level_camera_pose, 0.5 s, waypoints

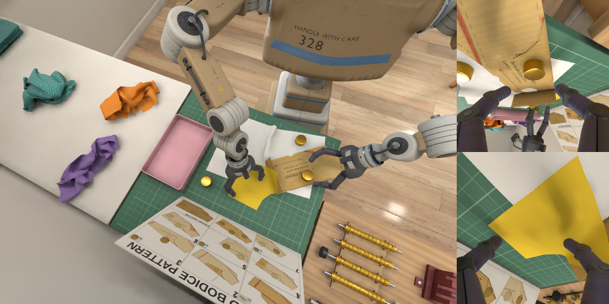R 10 714 140, 17 94 -30, 87 0 49, 87, tips 0 -52 146, 0 52 146. L 227 682 176, -61 79 -2, 4 0 -100, 62, tips 0 40 146, 0 -39 146. Base. Camera 1522, -7 94 34, 100 7 0
R503678285517594470587500549087t500500500i500500500 L557671294439579498504500400062t500500500i500500500 B500500500

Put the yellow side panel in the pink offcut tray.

R499678290530594483547500588087t500499500
